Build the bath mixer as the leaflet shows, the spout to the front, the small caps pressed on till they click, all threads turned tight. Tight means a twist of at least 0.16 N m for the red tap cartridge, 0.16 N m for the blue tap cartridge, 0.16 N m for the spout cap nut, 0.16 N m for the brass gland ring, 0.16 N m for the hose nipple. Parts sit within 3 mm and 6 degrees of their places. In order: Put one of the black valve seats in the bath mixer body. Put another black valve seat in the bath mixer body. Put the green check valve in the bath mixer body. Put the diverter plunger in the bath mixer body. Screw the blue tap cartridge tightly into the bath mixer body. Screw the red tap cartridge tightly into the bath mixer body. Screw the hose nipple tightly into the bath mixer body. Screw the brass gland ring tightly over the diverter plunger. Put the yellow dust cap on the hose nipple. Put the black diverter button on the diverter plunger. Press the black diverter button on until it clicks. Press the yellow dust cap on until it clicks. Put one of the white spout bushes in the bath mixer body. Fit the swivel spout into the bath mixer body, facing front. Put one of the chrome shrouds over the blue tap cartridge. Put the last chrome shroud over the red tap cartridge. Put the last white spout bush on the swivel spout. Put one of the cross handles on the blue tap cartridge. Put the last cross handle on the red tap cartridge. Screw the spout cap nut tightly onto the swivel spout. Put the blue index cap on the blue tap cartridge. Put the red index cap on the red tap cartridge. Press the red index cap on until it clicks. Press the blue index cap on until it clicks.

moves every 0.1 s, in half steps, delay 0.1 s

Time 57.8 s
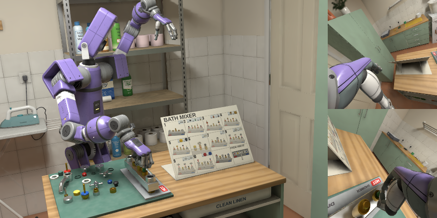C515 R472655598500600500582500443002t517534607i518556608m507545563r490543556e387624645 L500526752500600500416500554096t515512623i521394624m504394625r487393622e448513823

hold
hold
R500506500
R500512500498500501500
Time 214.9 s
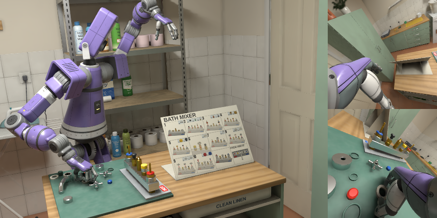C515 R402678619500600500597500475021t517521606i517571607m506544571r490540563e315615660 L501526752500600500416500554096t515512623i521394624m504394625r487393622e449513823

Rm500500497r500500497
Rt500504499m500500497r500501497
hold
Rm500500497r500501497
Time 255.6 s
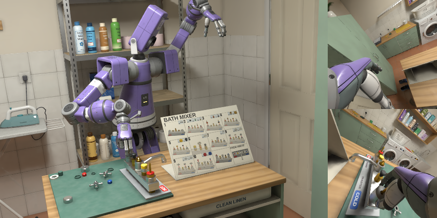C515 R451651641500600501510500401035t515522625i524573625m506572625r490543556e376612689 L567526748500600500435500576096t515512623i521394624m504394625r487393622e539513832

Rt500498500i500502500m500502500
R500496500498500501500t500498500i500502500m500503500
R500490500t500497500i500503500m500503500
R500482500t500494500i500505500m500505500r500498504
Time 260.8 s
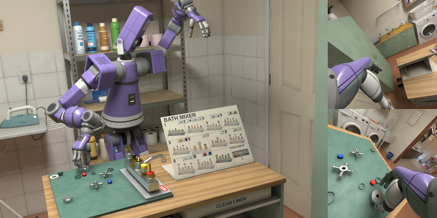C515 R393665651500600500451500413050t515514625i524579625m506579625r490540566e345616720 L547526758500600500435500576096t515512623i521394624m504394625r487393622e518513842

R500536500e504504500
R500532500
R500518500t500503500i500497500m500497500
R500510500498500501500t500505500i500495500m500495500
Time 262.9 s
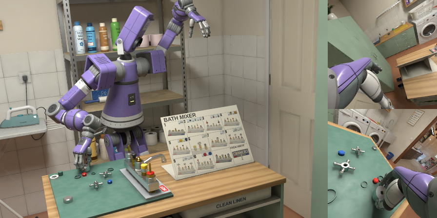C515 R394669650500600499452499412035t515521625i524572625m506571625r490541558e346617719 L547526758500600500435500576096t515512623i521394624m504394625r487393622e518513842

R555454464502486499500
R564448456500484500500
R568448454500482500500r500502499e541488433
R571446451500482500500
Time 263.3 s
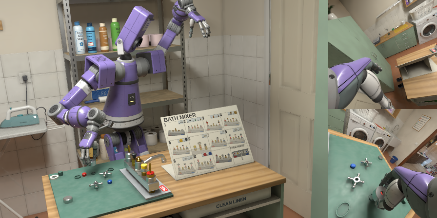C515 R406659643500600500461500408035t515521625i524572625m506571625r490542556e352616708 L547526758500600500435500576096t515512623i521394624m504394625r487393622e518513842

R573446450500482500500
R571448451500482500500
R573446450499480498500
R570446454499482498500
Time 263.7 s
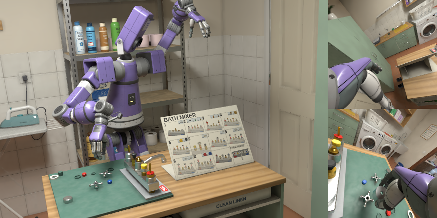C515 R421648632499600500474500403035t515521625i524572625m506571625r490544555e364615694 L547526758500600500435500576096t515512623i521394624m504394625r487393622e518513842

R565450457499484498500
R553460465499486498500
R540470473499488498500
R526478482
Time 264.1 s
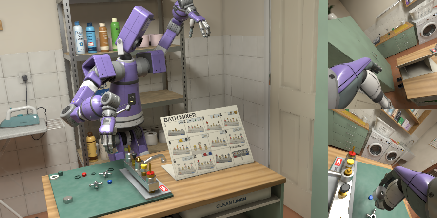C515 R435637623500600500486500401035t515521625i524572625m506571625r490544555e377613685 L547526758500600500435500576096t515512623i521394624m504394625r487393622e518513842

R515488491500496500500
R509494495
hold
R502500499499500498500
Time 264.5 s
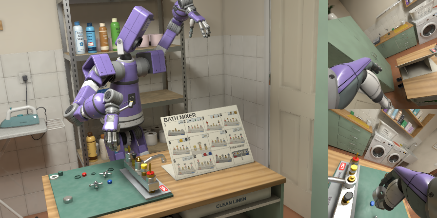C515 R439634620500600500490500400035t515521625i524572625m506571625r490544555e382612682 L547526758500600500435500576096t515512623i521394624m504394625r487393622e518513842

R500500500
hold
hold
B501500500
B510498500
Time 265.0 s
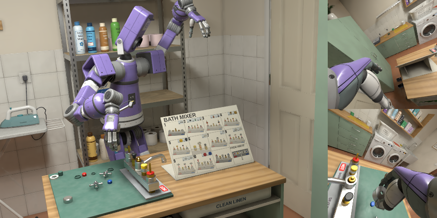C515 R440634620500600500490500400035t515521625i524572625m506571625r490544555e382612682 L547526758500600500435500576096t515512623i521394624m504394625r487393622e518513842

B524495500
B535492501
B538491501
B531493500
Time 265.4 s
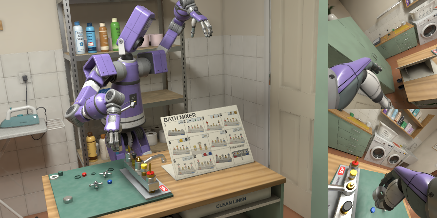C515 R444634612501600500491500400035t515521625i524572625m506571625r490544555e386612674 L551526752500600500435500576096t515512623i521394624m504394625r487393622e522513834

B515497500
hold
hold
hold
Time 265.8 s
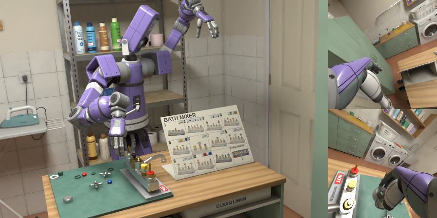C515 R449634603500600500491500400035t515521625i524572625m506571625r490544555e390612666 L556526742500600500435500576096t515512623i521394624m504394625r487393622e526513826

hold
hold
hold
hold
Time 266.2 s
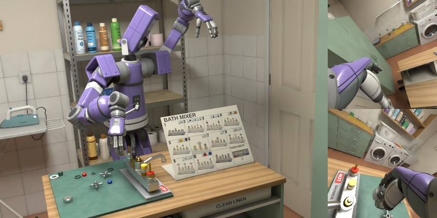C515 R448634604500600500491500400035t515521625i524572625m506571625r490544555e390612667 L556526743500600500435500576096t515512623i521394624m504394625r487393622e526513827

hold
hold
R514500489500496500500
R530498479500492500500
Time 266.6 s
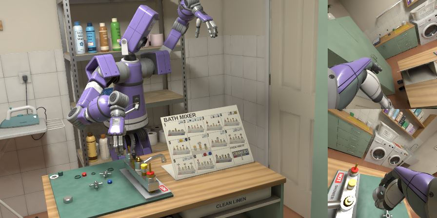C515 R448634604500600500491500400035t515521625i524572625m506571625r490544555e390612667 L555526743500600500435500576096t515512623i521394624m504394625r487393622e526513827

R546498472500488500500
R559498462500486500500
R569498453500482500500
R575498449500480500500
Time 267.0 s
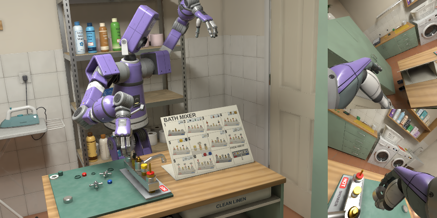C515 R458634598500600500499500400035t515521625i524572625m506571625r490544555e399611664 L555526743500600500435500576096t515512623i521394624m504394625r487393622e526513827

R576498451498480501500
R572500453497482499500
R555504464499486498500
R540508473499490498500
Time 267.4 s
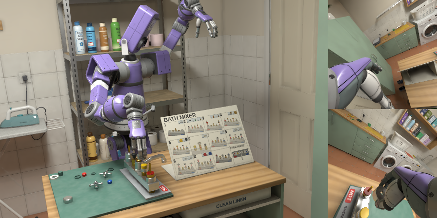C515 R473633587500600501513501401035t515521625i524572625m506571625r490544555e416606660 L555526743500600500435500576096t515512623i521394624m504394625r487393622e526513827

R521510485497494499500t500512498
R509510495
R502506499
R500504500
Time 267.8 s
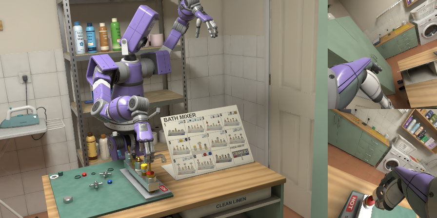C515 R479635583500600500519500402035t515521625i524572625m506571625r490544555e422604659 L555526743500600500435500576096t515512623i521394624m504394625r487393622e526513827

hold
hold
hold
R498506501
R499514503
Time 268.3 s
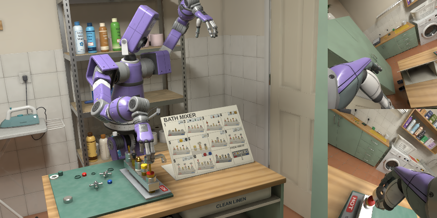C515 R479636583500600500519500402035t515521625i524572625m506571625r490544555e422604659 L555526743500600500435500576096t515512623i521394624m504394625r487393622e526513827

R499524503
R500530500
R500528500
R500518500502500499500
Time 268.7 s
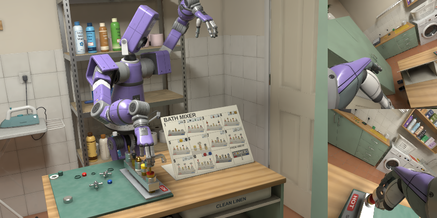C515 R479641583500600500519500402035t515521625i524572625m506571625r490544555e422606660 L555526743500600500435500576096t515512623i521394624m504394625r487393622e526513827

R500510500
R500504500
hold
hold
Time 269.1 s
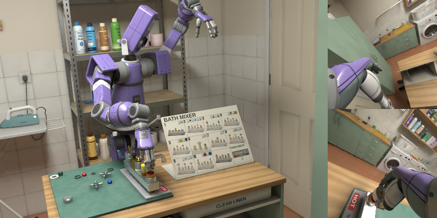C515 R479643583500600500519500402035t515521625i524572625m506571625r490544555e422607661 L555526743500600500435500576096t515512623i521394624m504394625r487393622e526513827

hold
R500506500
R500516500
R501528502
R501532502
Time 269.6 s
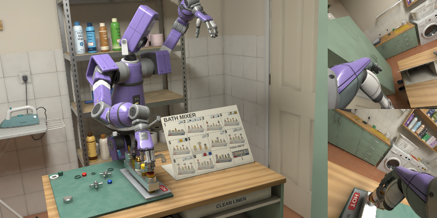C515 R479645583500600500519500402035t515521625i524572625m506571625r490544555e422607661 L555526743500600500435500576096t515512623i521394624m504394625r487393622e526513827

R500528500498500501500
R500520500
R500510500
R500504500
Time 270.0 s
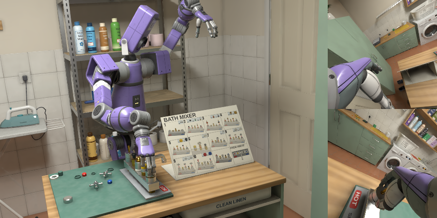C515 R479651584500600500519500402035t515521625i524572625m506571625r490544555e422609662 L555526743500600500435500576096t515512623i521394624m504394625r487393622e526513827

hold
hold
R500500500500498500500t501509498i499495499m500495498
Rt500503500i500498500m500498500
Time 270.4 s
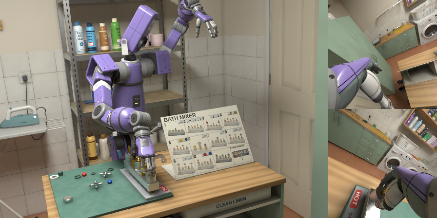C515 R479652584500600500519500402035t515521625i524572625m506571625r490544555e422609662 L555526743500600500435500576096t515512623i521394624m504394625r487393622e526513827

Rt500499500i500501500m500501500
R500498500t500499500i500502500
R500496500t500499500i500502500m500502500
R499490498500502500500t500498500i500503500m500503500
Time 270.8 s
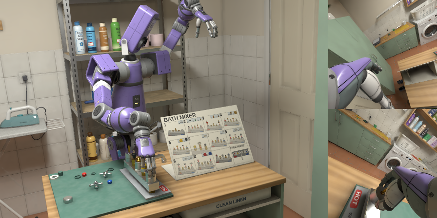C515 R479651584500600500519500402039t515519625i524573626m506573626r490544555e422609662 L555526743500600500435500576096t515512623i521394624m504394625r487393622e526513827

R499482498t500495500i500505500m500506500r500499502
R500474500t500495500i500505500m500506500r500498506
R501462502r500497506
R500452500r500498507
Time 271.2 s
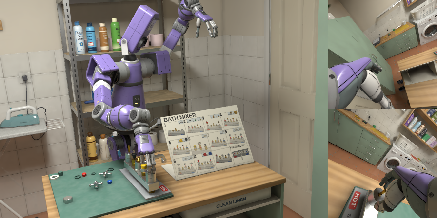C515 R479647583500600500519500402049t515515625i524578626m507579626r490542559e422608661 L555526743500600500435500576096t515512623i521394624m504394625r487393622e526513827

R500452500r500499505
R500454500e497478488
R500466500r500500502
R500478500
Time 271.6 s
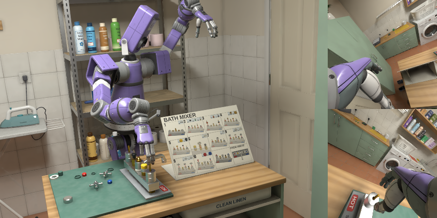C515 R479636583500600500519500402050t515514625i524579626m507580626r490540565e422605659 L555526743500600500435500576096t515512623i521394624m504394625r487393622e526513827

R501490502
hold
hold
hold
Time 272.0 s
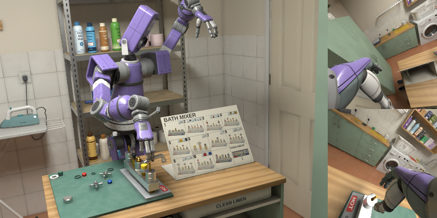C515 R479634584500600500519500402050t515514625i524579626m507580626r490540566e422603659 L555526743500600500435500576096t515512623i521394624m504394625r487393622e526513827

Ri499502500m500499499
Rt500494500i498508501m499489495
Rt500485501i495517501m498474480
Rt500478499i494521499m499468462
Rt501480498i494518497m501477458
Ri496510497m501490470
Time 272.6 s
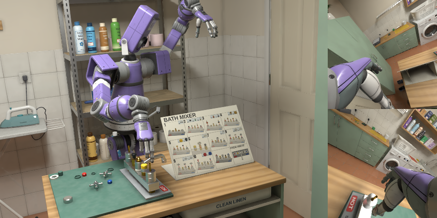C515 R479634584500600500519500402060t515500626i520596627m505554605r490540566e422603659 L555526743500600500435500576096t515512623i521394624m504394625r487393622e526513827

hold
Rm500499495
hold
Ri500496501
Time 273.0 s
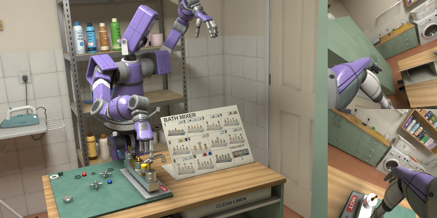C515 R479634584500600500519500402071t515488623i516606624m506544575r490540566e422603659 L555526743500600500435500576096t515512623i521394624m504394625r487393622e526513827

R486504504500498500500t499506501i499487502
R466508514500494500500t499511501i499482497
R442516524502492499500t500512501i500486495
R421522532502488499500t500510498i500489487
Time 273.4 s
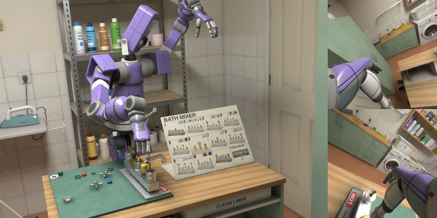C515 R474636586500600500522500402055t515496624i515589624m506543574r490540566e417605659 L556526743500600500435500576096t515512623i521394624m504394625r487393622e526513827

R405528540500486500500t500510493i500496492
R392532546500484500500t500512485i500496492
R386534547502484499500t501511488i500499499
R387532546502484499500t501505500i501494497m500500499r500500499
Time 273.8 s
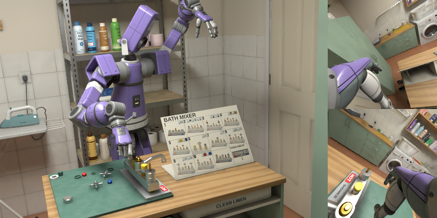C515 R453642595500600499532499405036t516511615i515581612m506543574r490540566e393611665 L555526743500600500435500576096t515512623i521394624m504394625r487393622e526513827

R395530543503484501500t500498501i501498496m501500500r500500501
R405526540503486501500t499500497i500500499e390440539
R416524535500488500500t499502496i500500502m500500499r499500500
R420524535500488500500t500502494i500500499m499500500r500499500e431470547
